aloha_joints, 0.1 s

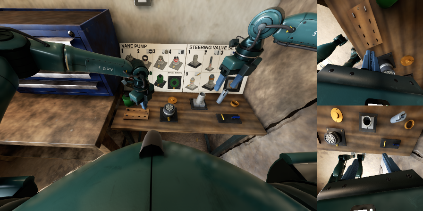R joints 118 61 -112 107 -76 88 -148, 430 -294 244, -1 1 -100, 21 -98 -1, 70. L joints 100 18 -116 94 -81 67 -61, 452 53 103, -1 0 -100, 74 -67 0, 2. Torso joints 428. Base. Head -3 51. Camera 106 -3 531, 63 -3 -78, -5 -100 0
[1.742, 0.321, -2.023, 1.636, -1.414, 1.170, -1.061, 0.02, 2.056, 1.062, -1.955, 1.875, -1.325, 1.544, -2.589, 0.64, 0.428, 0.000, 0.000, 0.000, -0.046, 0.887]

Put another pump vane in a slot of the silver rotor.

[1.745, 0.228, -1.984, 1.570, -1.381, 1.206, -1.297, 0.00, 2.057, 1.061, -1.954, 1.874, -1.324, 1.546, -2.589, 0.64, 0.427, 0.000, 0.000, 0.000, -0.046, 0.886]
